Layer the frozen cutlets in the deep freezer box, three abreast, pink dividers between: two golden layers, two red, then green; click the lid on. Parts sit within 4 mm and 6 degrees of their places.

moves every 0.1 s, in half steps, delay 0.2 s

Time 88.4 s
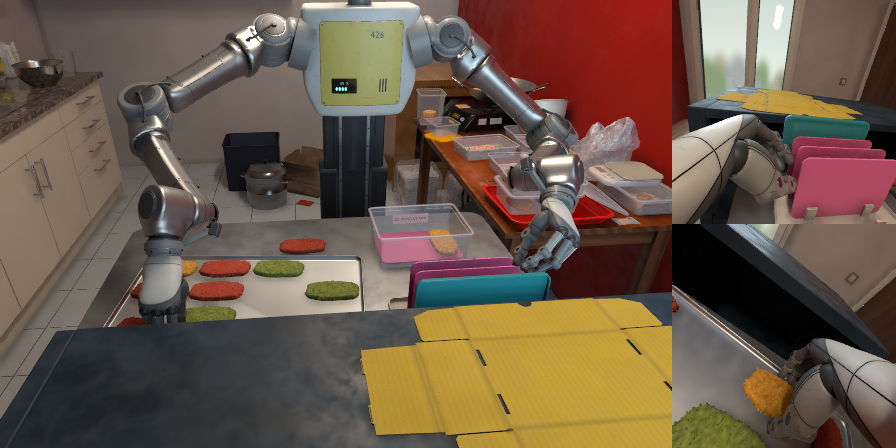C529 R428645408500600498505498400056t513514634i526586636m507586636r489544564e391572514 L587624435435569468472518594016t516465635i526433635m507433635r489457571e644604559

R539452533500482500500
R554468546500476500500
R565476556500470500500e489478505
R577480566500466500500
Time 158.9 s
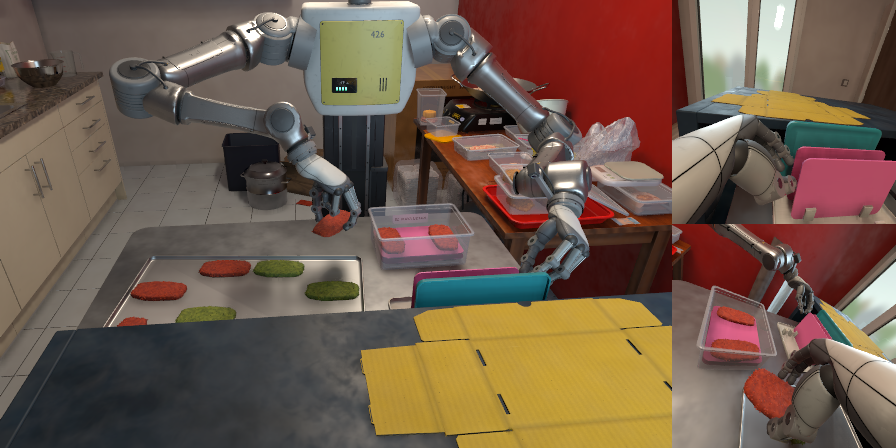C529 R500623476502600499588498452056t512513634i526585635m507585635r489546562e391559509 L588624427434568467472518594015t516465634i525434635m507434635r489457571e642602552

R586500533500462500500t500509500
R585500531500462500500t500509500
R584500529499462498500t500509499
R577500528499466498500t500509499
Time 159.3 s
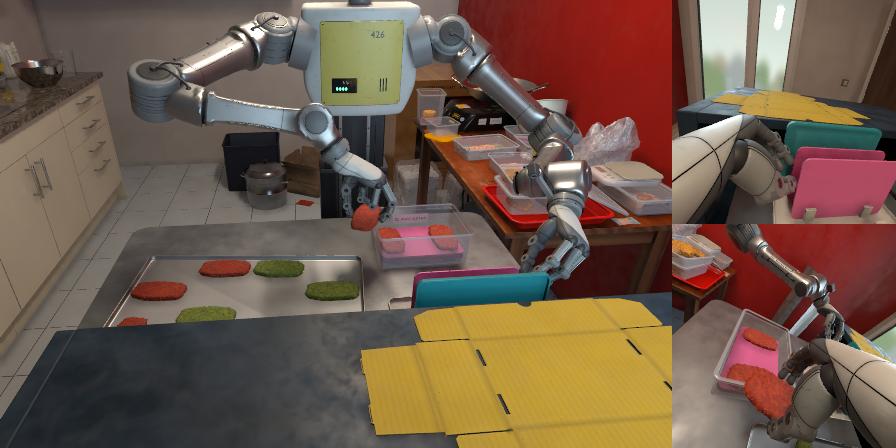C529 R518622483502600499598498478056t512513634i526585635m507585635r489546562e406558498 L588624427434568467472518594015t516465634i525434635m507434635r489457571e642602552

R565500525500472500500t500508499
R549500519500478500500t500508499e557480476
R534500515499484498500t500509499e541480483
R520498510501490497500t500509499e524490491
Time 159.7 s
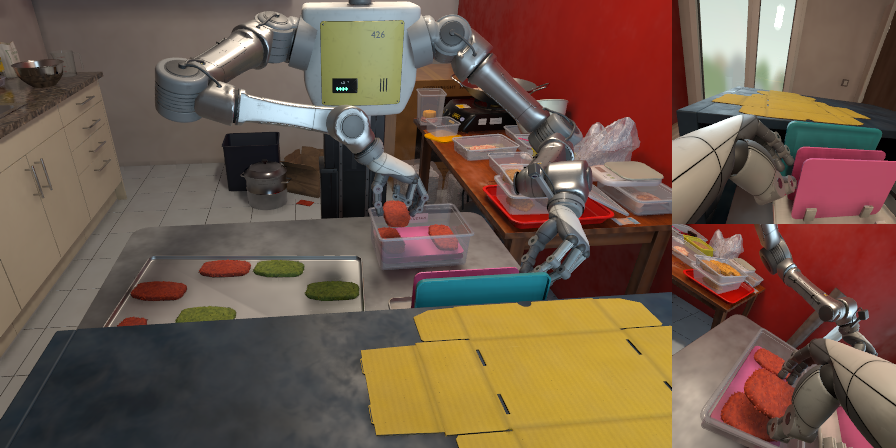C529 R533623488502600500600498501056t512513634i526585635m507585635r489546562e422555490 L588624427434568467472518594015t516465634i525434635m507434635r489457571e642602552

R509498505t500509499
R502496504500498500500t500508499
Rt500508500
Rt500509500
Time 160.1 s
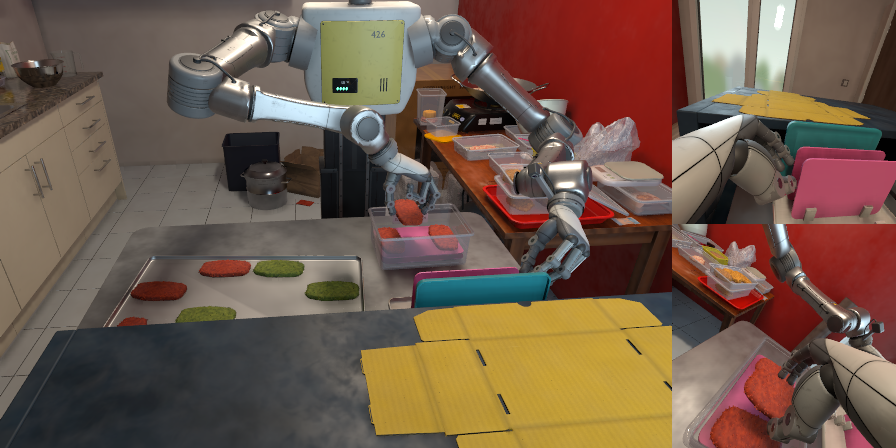C529 R540623490502600500599497511056t512513634i526585635m507585635r489546562e428553487 L588624427434568467472518594015t516465634i525434635m507434635r489457571e642602552

Rt500509500
R502500504t500509499 L496500502
R516510506t500509499 L485510500
R529522506t500509499 L471520500502502499500
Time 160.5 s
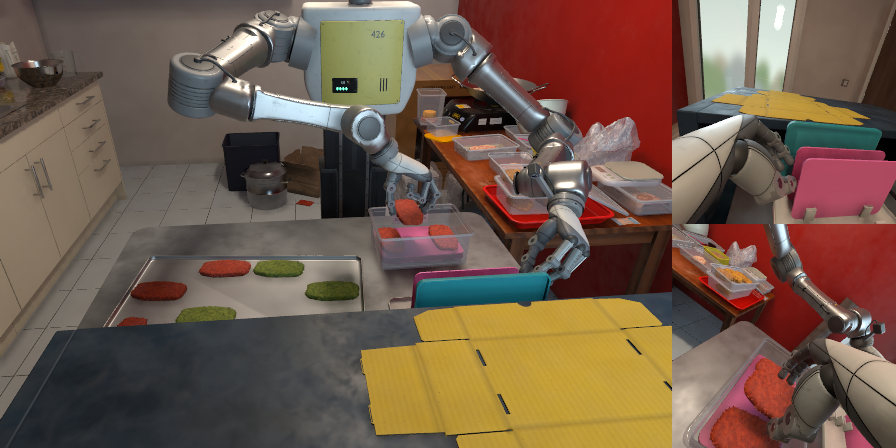C529 R540623490502600500599498512056t512513634i526585635m507585635r489546562e429552487 L588624427434568467472518594015t516465634i525434635m507434635r489457571e642602552

R531534505t500508499 L464528499
R522538505499500498500t500508499 L466528498502500499500
R511542506t500509499 L469526499
R503542505t500509499 L473518499502500499500
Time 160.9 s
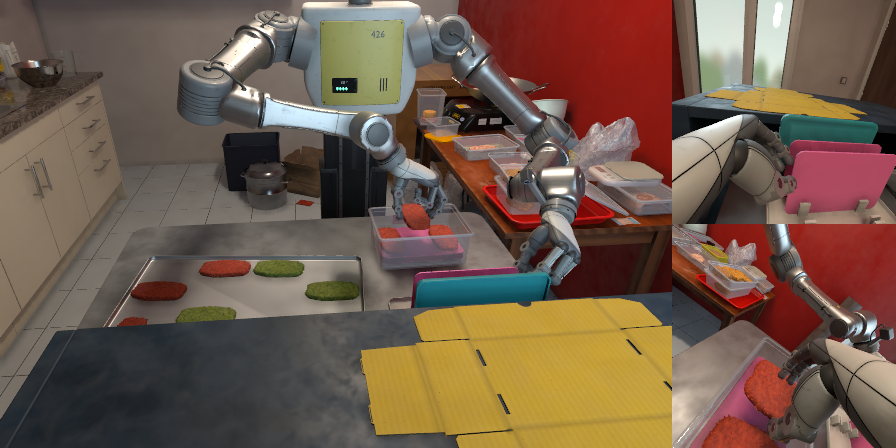C529 R545628491502600500599498512056t512513634i526585635m507585635r489546562e434557486 L584628426434568469473517595015t516465634i525434635m507434635r489457571e639605551

R497536503t500509499 L483510501
R496526502t500508500
R498514501t500508500
Rt500509500
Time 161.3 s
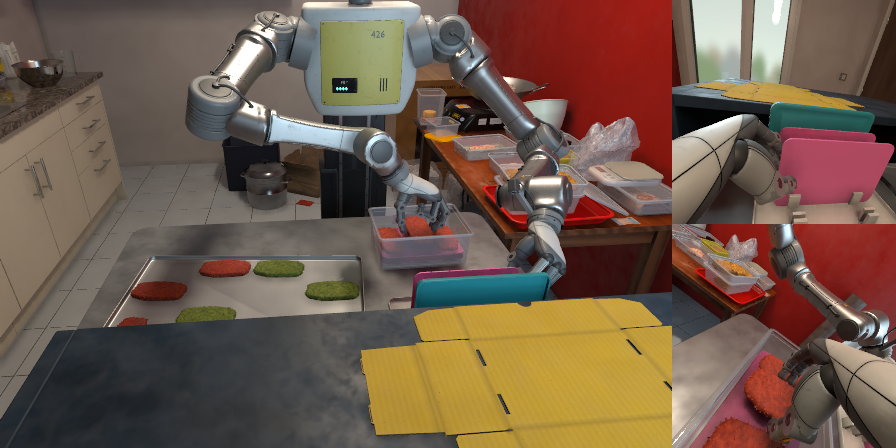C529 R547636491503600500599497512056t512513634i526585635m507585635r489546562e436564487 L579633426434569469473516595014t516465634i525434635m507435635r489457571e634608550

Rt500509499i499496500
Rt500509499
Rt500507500i500497500m500498500 Lt500499500i500501500m500502500
Rt500502500i500499500m500499500 L498498501502504499500t501496500i500505500m500505500
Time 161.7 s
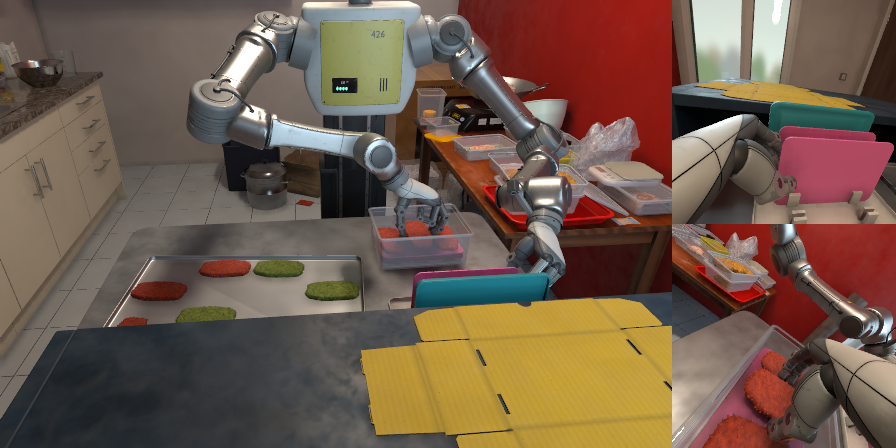C529 R547638491503600500599497512056t512513634i526585635m507585635r489546562e436566488 L579633426434569469473516595014t516465634i525434635m507434635r489457571e634609550

Rt500499500i500500499m500501500 L499498503503508501500m500505500
Ri500501500 L499496503504510500500t501496500i500505500m500505500
R497494503t500499500i500501500m500501500 L499496503504510500500t500497501i500505500m500505500
R497478503t500499500i500501500m500501500 L496496502504510498500t500497501i500505500m500506500
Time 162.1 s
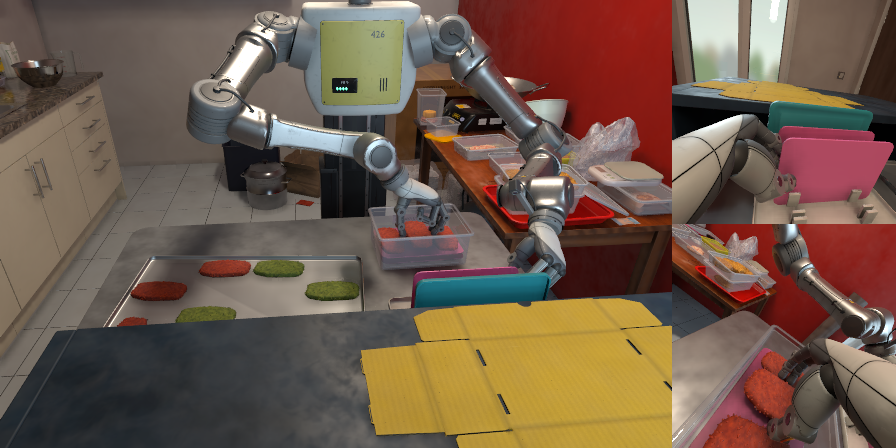C529 R547638491503600500599497512057t512512634i526586635m507586635r489546562e436566488 L579633426434569472475515596007t517462634i525438635m507438636r489457571e636606548

R495460503t499497500i500505500m500505500r500499503 L497498503502510499500t501496500i500501499m500501499
R484444499501500502500t500498500r500499505 L497498503503508501500t500498499i500502499m500502498
R473438499499500503500t500499500r500499506 L498494505t502483494i498508497m499508496r500500498
R472448497499500503500r500499505 L498476505t503471486i496517493m499516492r500500497
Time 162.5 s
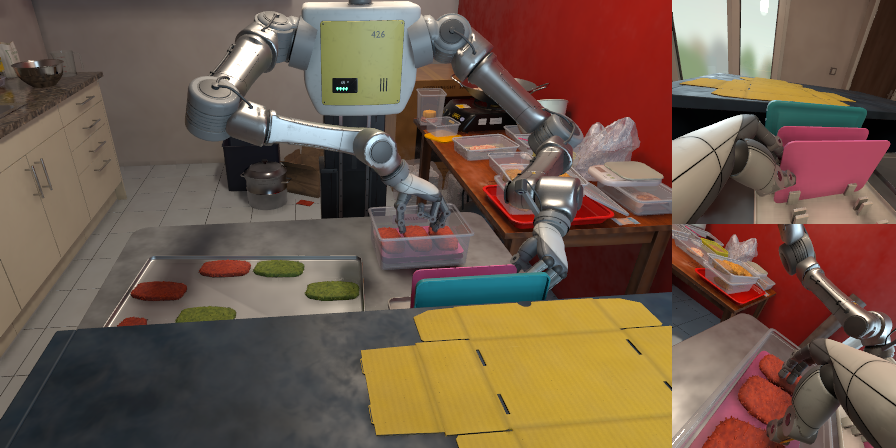C529 R547634491503600500599497512061t512511634i526588635m507588635r489546563e435563487 L579633426432570478482513598001t517459635i526442636m507442636r489457571e640600546

R478462499r500499504 L496458506t505462479i495521490m498520489r500500497
R485476500501500502500 L498436505t505463479r500500497
R490486502 L498424505t505463479r500500497e521458488
L496422506500502500500t505463480r500500497e520456486
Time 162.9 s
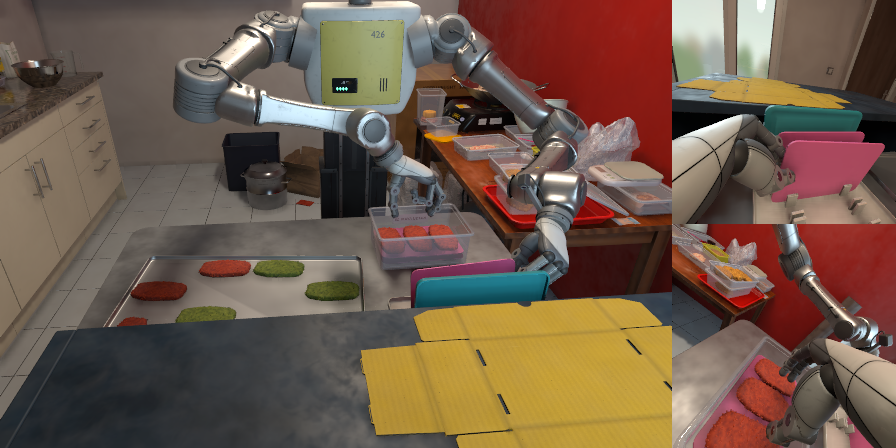C529 R542624490501600500599499511065t512510634i526591635m507591635r489544570e431554487 L579629427431570480484512598000t517456634i525443635m510444635r489457568e642597545

L498426505t505463480i497522490r500499497e516462488
L496442506t504463480m498517490r500499497e511472490
R498498501 L497456503t504463479r500499497
L497472503t504463479
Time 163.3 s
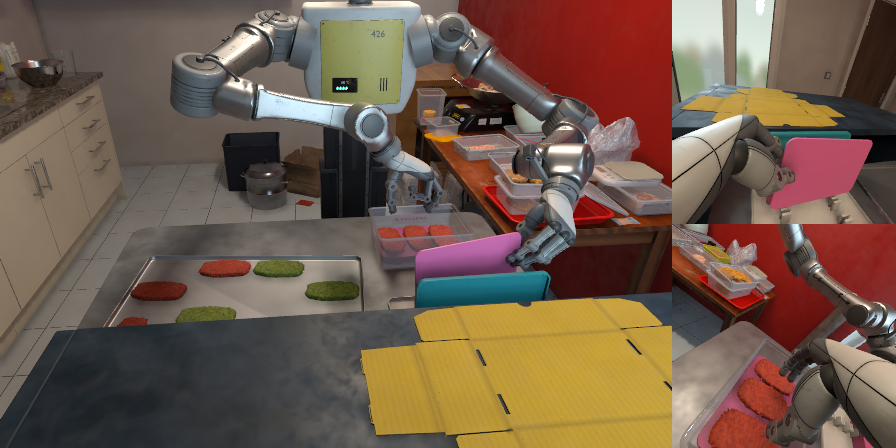C529 R541622490501600500599499511065t512509634i526591635m507591635r489544571e430552487 L579614428431570481484512598000t517456634i524442636m507445635r489456565e646589544

L497484503t504463479i495521489r500499498
Lt504463479
Lt504463480i495521490r500498499
Lt504462479i494519491
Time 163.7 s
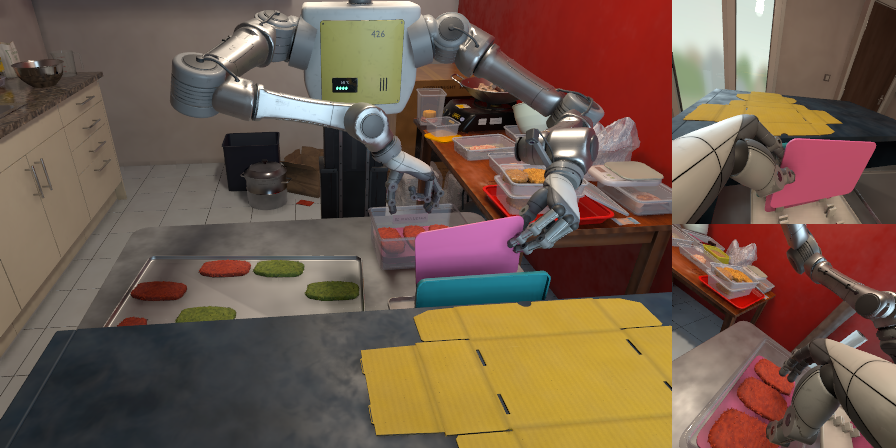C529 R541622490501600500599499511065t512509634i526591635m507591635r489544571e430552487 L579608428431570481484512598000t517456634i525443636m506445635r489455562e648586543

Lt504462479
R495498503500498500500 L499494503t504462479i495520490
R479498497500492500500 L499476503t504462479
R457498489500484500500 L497454503t504462479
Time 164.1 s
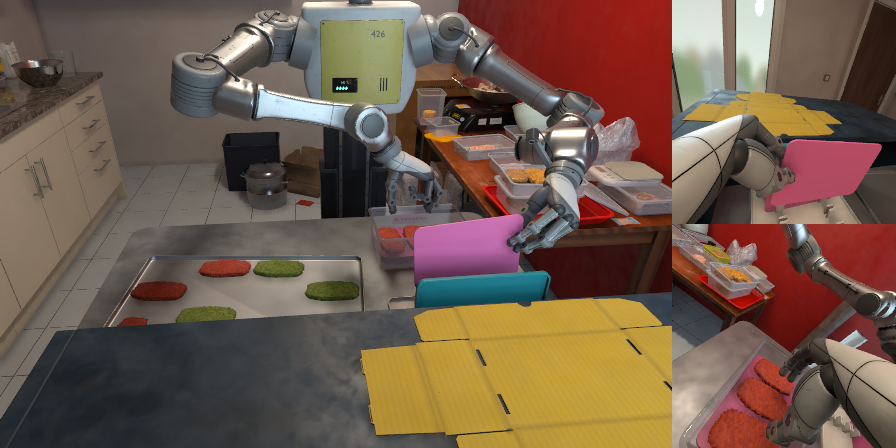C529 R541622490501600500599499511065t512509634i526591635m507591635r489544571e430552487 L579608428431570481485512598000t517457634i526443636m506444635r489453560e648586543

R433498485500476500500 L493434510506498499500t504462479m499517490
R417496483500468500500 L493428519514496498500t504462479
R407498484500464500500 L493448532523496498500t504462479
R401500486500460500500 L491478544532494498500t503462479
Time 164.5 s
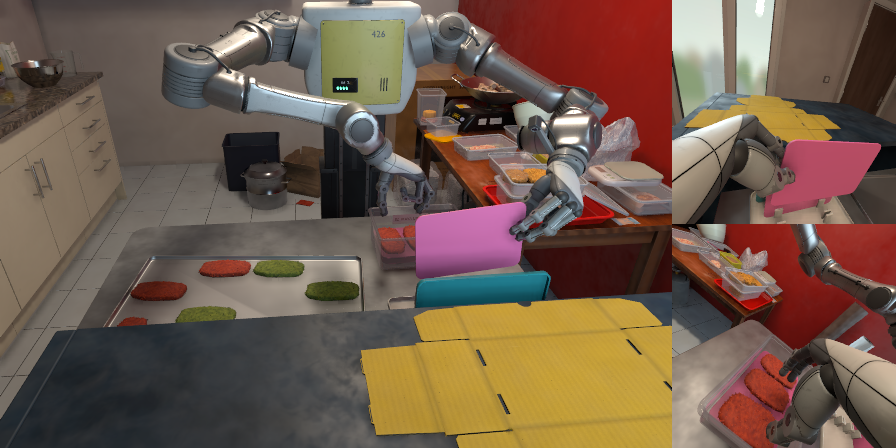C529 R534622488501600500598499522065t512510634i526591635m507591635r489544571e425547488 L579600428431570481484510598000t517457634i526443636m506444635r489453560e649582542

R398502490503460501500 L491494548537494498500t503462479
R398502490503460501500e454510524 L491498548536492497500t503462479
R397506488501460502500e455506523 L491498548538494496500t503462480
R398508485501460502500e467512520 L491498548538494496500t503462480
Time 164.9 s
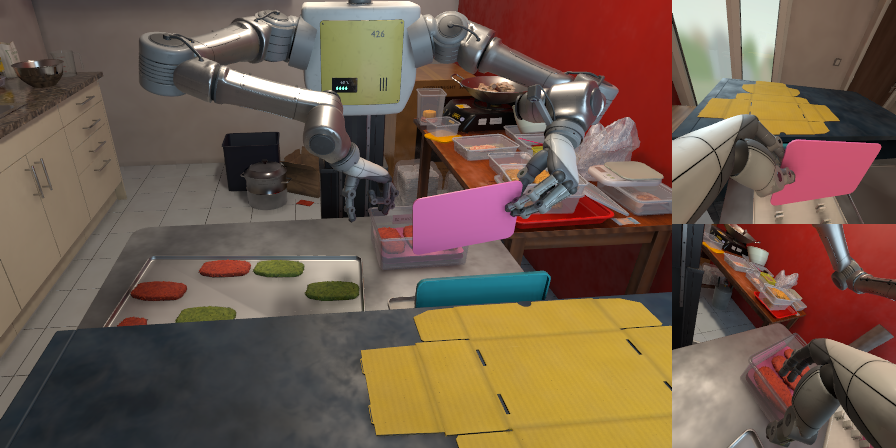C529 R514623485501600500588499547065t512510634i526591635m507591635r489544571e413543493 L577594437433574493480490597000t517457634i526443636m507444635r489453560e652573541

R398512485501460502500e471510518 L491498548539494498500t503462480
R398512483501460502500 L491498548539492498500t503462480
R399514483501460502500 L494500549538494496500t503462480m499516491
R401516482501460502500 L492502550538494496500t503462480
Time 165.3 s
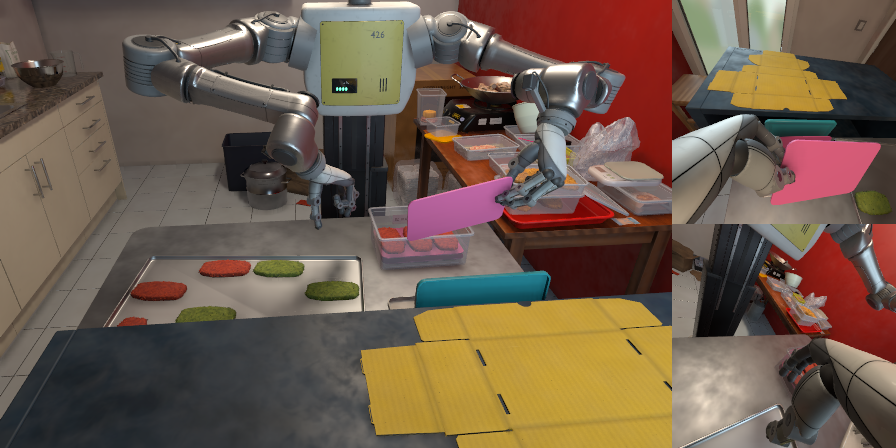C529 R493624481502600500571498570065t512510634i526591635m507591635r489544571e404545498 L576594447434575509474466590000t517457634i526443636m507444635r489453560e653566538

R401518482501458502500e492506506 L492506550539492498500t503462480
R399516481501458502500 L492510550537492498500t503462480i495521490e492482484
R399514481502460504500 L492514550537492498500t503462480
R401516482500460504500 L493516552537492498500t503462479i495521489m500516491
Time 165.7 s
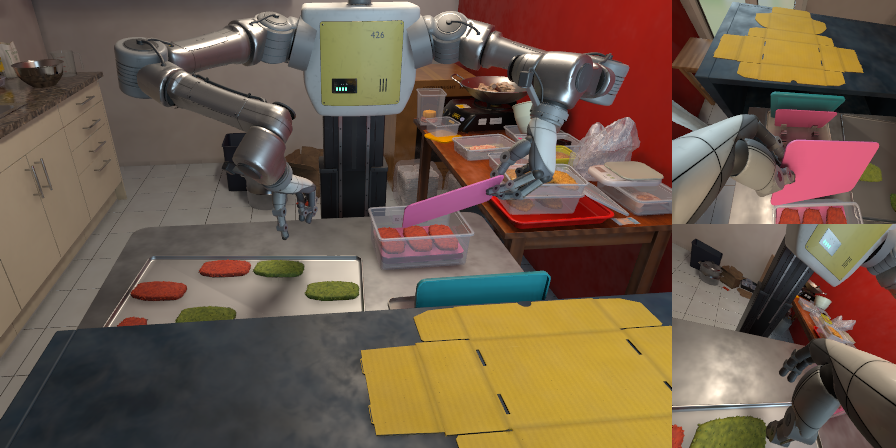C529 R476627478502600501552498586065t512510634i526591635m507591635r489544571e399546501 L575595456435573523469447578000t517457634i526443636m505444635r489453560e653561536

R399518483499460503500 L494522554537490498500t502463479i496523488
R401516482501460502500 L493524552537490498500t502463480
R408518483501464502500 L492526554537490498500t502462479i494520490
R421522486499468503500 L492526554537490498500t502462479
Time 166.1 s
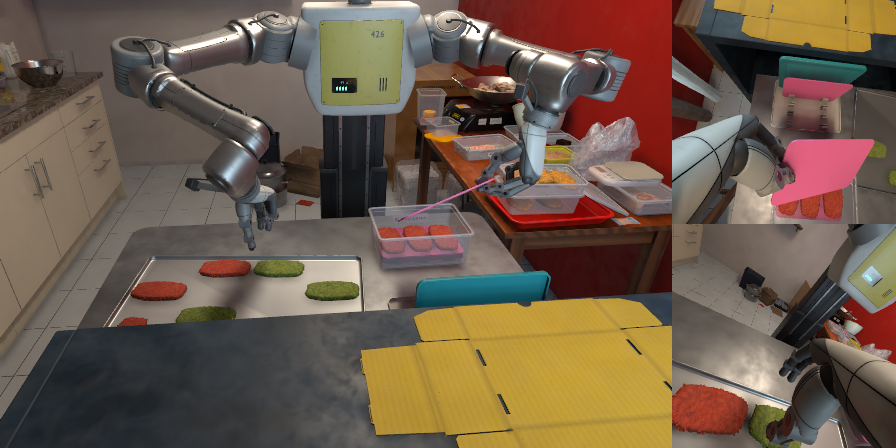C529 R455631474502600502525498597065t512510634i526591635m507591635r489544571e395547504 L573598467434565537463429560000t517456634i525443636m506445635r489453560e652559535

R443526491499478503500e502512499 L494526554538490500500t502462479
R467530495499486503500e510514493 L496526553538490500500t502462479
R486526498 L496524548533492500500t502462479
R496516502 L495520542528494498500t502462479
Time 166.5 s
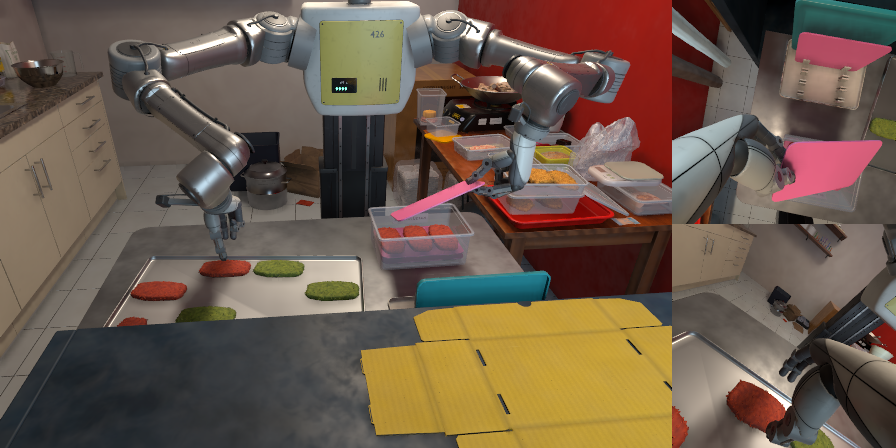C529 R437635470502600502501498600065t512510634i526591635m507591635r489544571e393549506 L572603478431555547458417536000t517457634i527444635m507444635r489453560e652560535

L496516535522494499500t502462479m498516491
L497510526517496499500t502462479
L499506516511498499500t502462479
R501498502 L500502509t502462479
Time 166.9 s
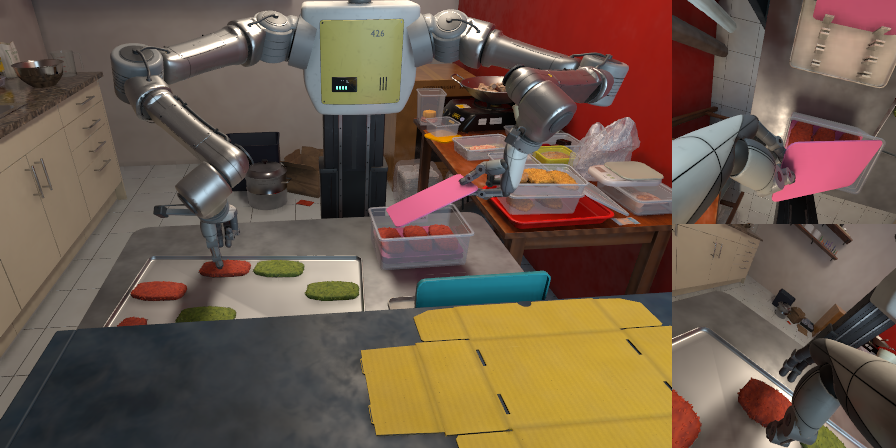C529 R435640470501600503497497600065t512510634i526591635m507591635r489544571e394551505 L571608488428543554456411512000t517457634i527444635m507444635r489453560e652561535

L500500504t502462479
Lt502462479
Lt502462479
Lt502462479
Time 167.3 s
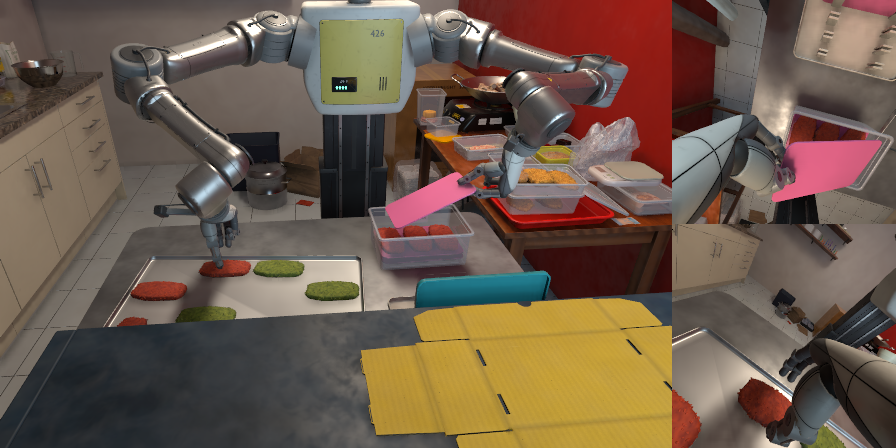C529 R435640469501600502497498600065t512510634i526591635m507591635r489544571e394551505 L571609490428541556455411507000t517457634i527444635m505444635r489453560e652562535

Lt502462479
Lt502462479
Lt502462479
R501498502 L502498504t502462479
Lt502462479
Lt502462479i493520490
Lt502462479
Lt502462479
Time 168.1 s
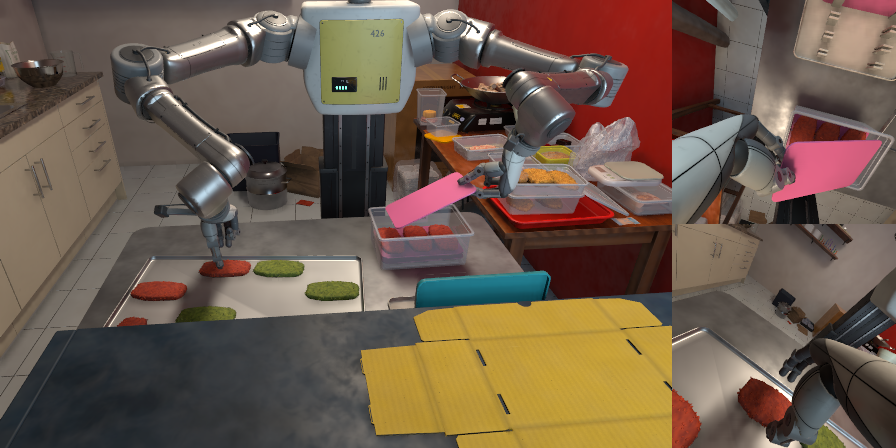C529 R435640469501600502497498600065t512510634i526591635m507591635r489544571e394551505 L571609491428541556455411508000t517457634i527444635m505444635r489453560e652562535

L492506502504500500500t502462479
L479520498513500499500t502462479
L471534498515500495500t502462479
L473546499511500495500t502462479
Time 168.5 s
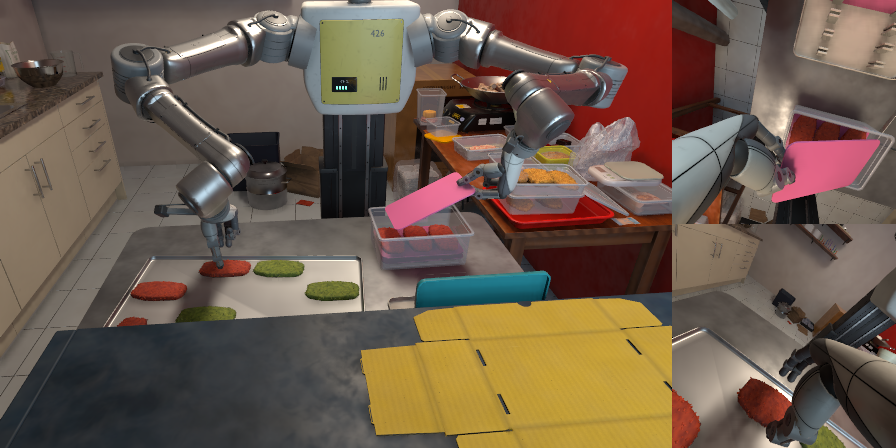C529 R435640469500600502497498600065t512510634i526591635m507591635r489544571e394551505 L570609491428540556455411507000t517457634i526444635m505444635r489453560e651562535

L483546501505500496500t501462479i494521489
L493538503t501462479
L497522503t501462479
Lt501462479
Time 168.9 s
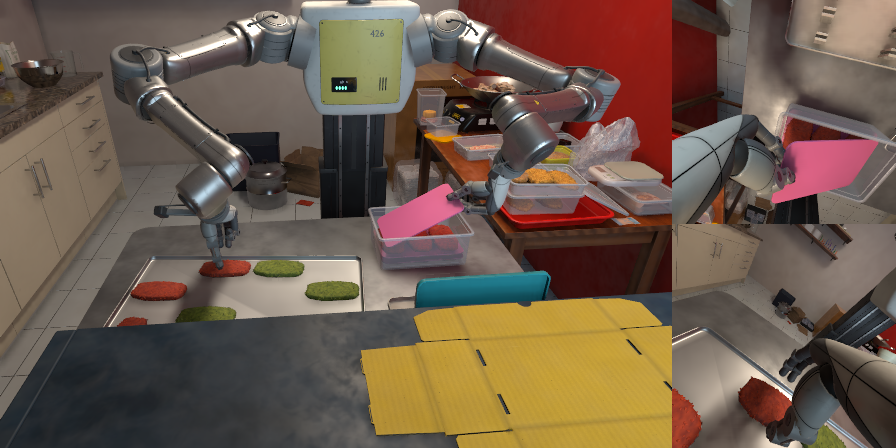C529 R435640469501600502497498600065t512510634i526591635m507591635r489544571e394551505 L565619490429538560453412499000t517457634i525443635m505445635r489453560e646568530

Lt501462479
Lt501462479
Lt501462479
R500506500t500503500i500499500m500499500 L499498503499500498500t499480492i498511495m500508496
R501522497501502502500t500507500i500496500m500497500r500500499 L499498503497500497500t500501500i500501500m500501500
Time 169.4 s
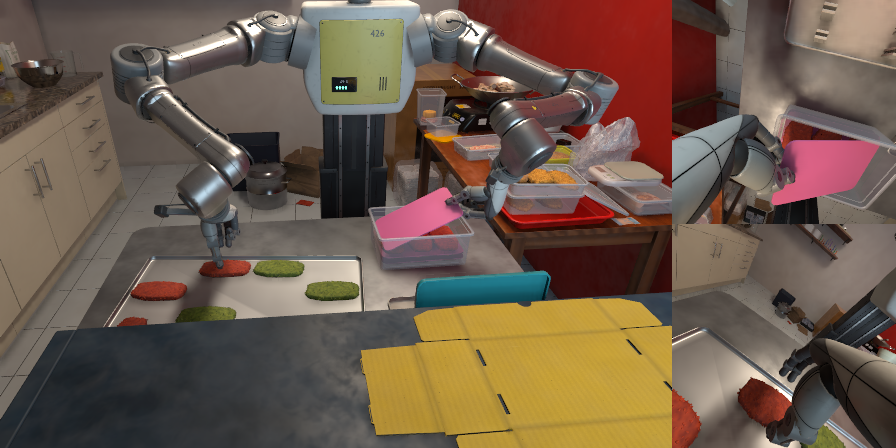C529 R435640469501600502497498600065t512510634i526591635m507591635r489544571e394551505 L565621490429538560453412499000t517457634i524443635m505445635r489453560e646570530

R501532497t500502500i500499500m500499500r500499500 L498496505489504494500i500499500m500499500
R502530499 L498494505480506490500
R501522502i500501500r500500501 L495494509472508487500t500499499i500499499m500499499
R499514503 L496498511468510484500t500500499i500499500
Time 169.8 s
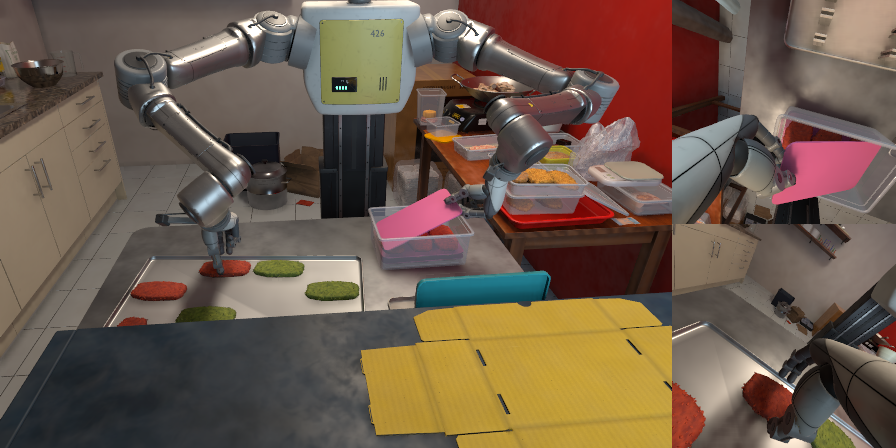C529 R435644469500600503498497600059t513514634i526589635m507589635r489544571e396554504 L565621490430541559451413503000t517460635i524442636m505443636r489453560e646569530

R500510500 L497502512466510485500t499504500i499495500m500495500
R500510500 L501508511466510485500t499508500i500491500m500491500r500502505
R501510502 L520508510475508489500t499506500i501492499m501492500
L551502510r500501506
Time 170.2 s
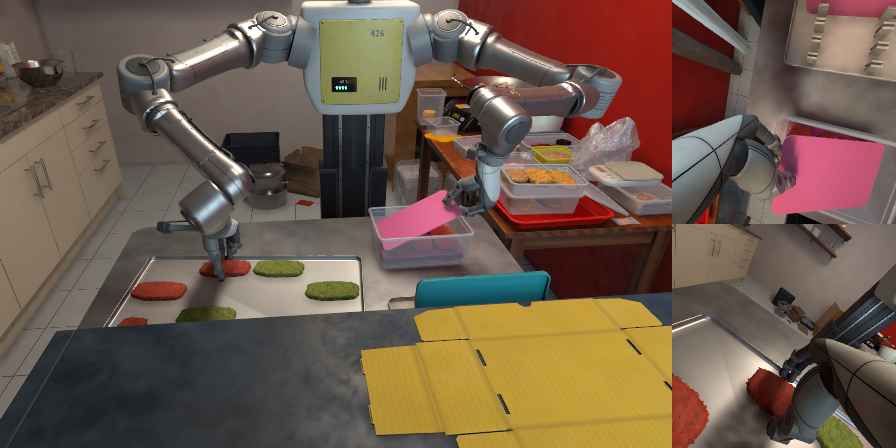C529 R435648468500600503498497600062t512512634i526590635m507590635r489544572e397556504 L565622492441563551442423528007t517462634i524438636m505440635r489453561e648567531

L567482511497500499500i501500500r500501506
R501504502500500500500 L564458510i501502500
L545448508r500501503
L528458504t500499500i500501500
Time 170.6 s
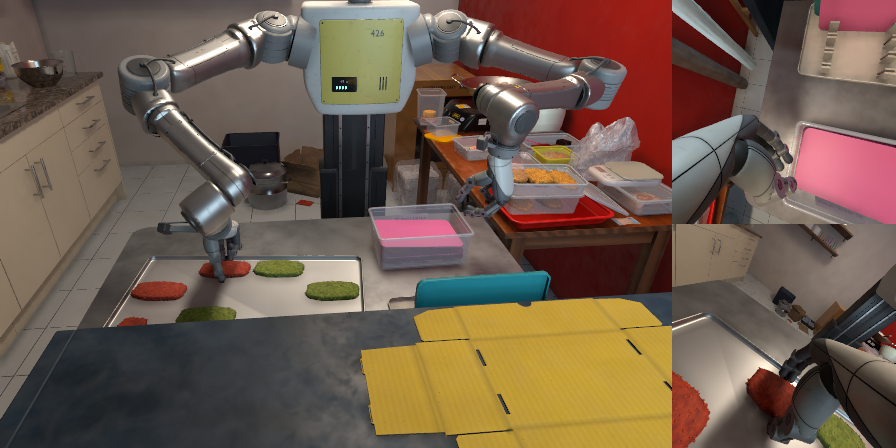C529 R435649468500600502498498600061t512513634i526590635m507590635r489544572e397557504 L575621493445569546440428535018t516466634i525432635m506433635r489456569e653564538

R499502503t500498500 L516474501
L509484500
hold
Rt500498501
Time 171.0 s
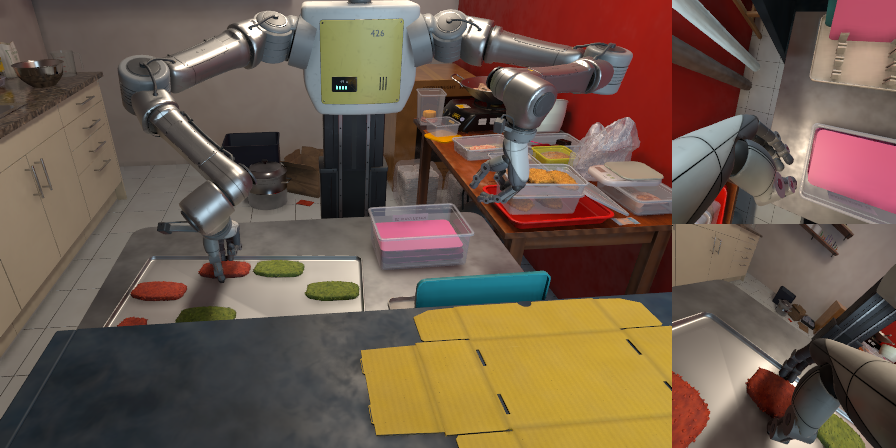C529 R435649468500600502498498600061t512513634i526590635m507590635r489544572e397557504 L581614494445569546440428535016t516465634i526433635m506433635r489456571e657557543

L499498503
Rt499497501
hold
Rt500502500i500496500m500497500
Rt501503499i500495500m500495500
Ri500495500m500495500
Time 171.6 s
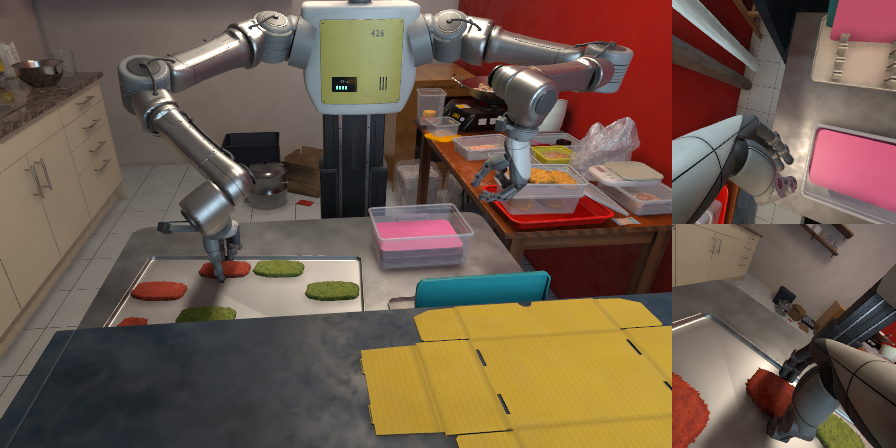C529 R435649468500600502498498600060t512513635i526590635m507590635r489544572e397557504 L581613494445569547440428535016t516465634i526433635m506433635r489456571e658556543

Rt500501500i500499500m499500500
Rt500505500i500498500m500499500r500500498
Rt500507500i499497500m500498500r500500497
Rt500508500m500496500r500500497
Rt500508500i500496500r500500497
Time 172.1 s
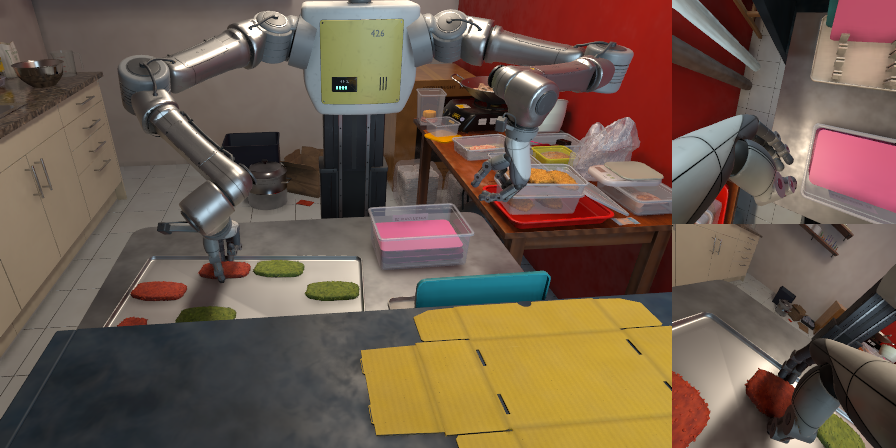C529 R435649468500600502498498600057t513513634i526587635m507587635r489544571e397557504 L581613494445569547440428535016t516465634i526433635m506433635r489456571e658556543

R500500504t500508499r500500497
Rt500508499r500500497
R500488504t500508499m500497499r500500497
R502470504
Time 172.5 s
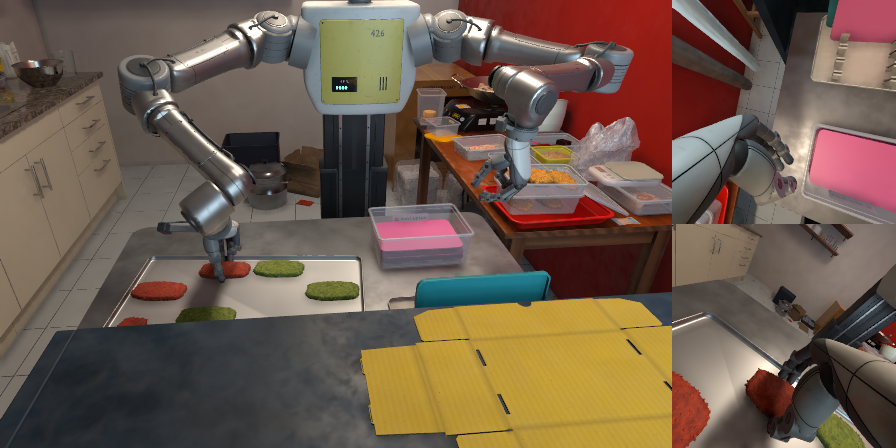C529 R435649468500600502498498600056t513514634i526586635m507587636r489544567e397557504 L581613494445569547440428535016t516465634i526433635m506433635r489456571e658556543

R506450504500504500500t500508500r500501498e497470497
R513440505500506500500
R526440508500510500500
R540448510500514500500t500508499r500501499
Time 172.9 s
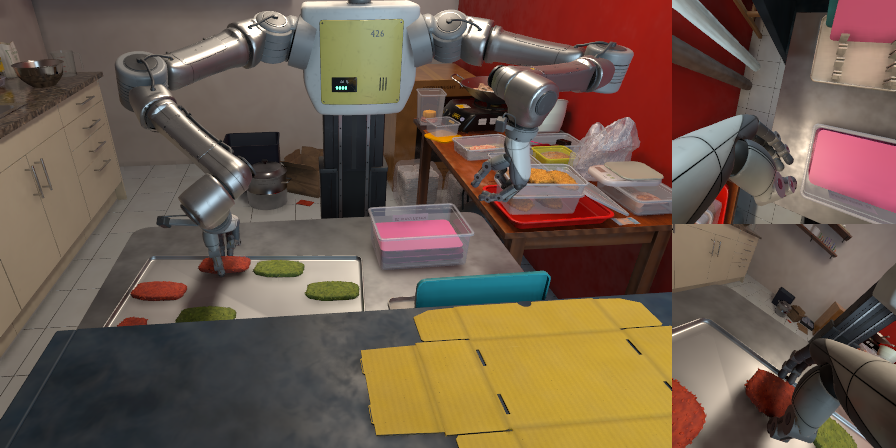C529 R436644468500600502499498600056t513514634i526586636m507587635r489544564e396553504 L581613494445569547440428535016t516465634i526433635m506433635r489456571e658556543

R555456514500520500500
R570466518502526499500
R585474522502530499500e519492484
R597478524500536500500e521496484
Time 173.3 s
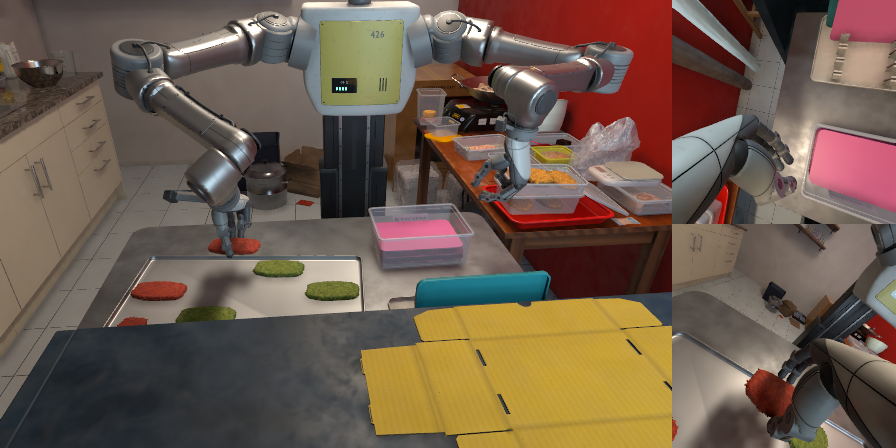C529 R442634470500600502507498600056t513514634i526586636m507587635r489545562e395548504 L581613494445569547440428535016t516465634i526433635m506433635r489456571e658556543

R602480526499538498500e523494483
R605480527501538497500
R605480527501538497500
R605480527499538498500
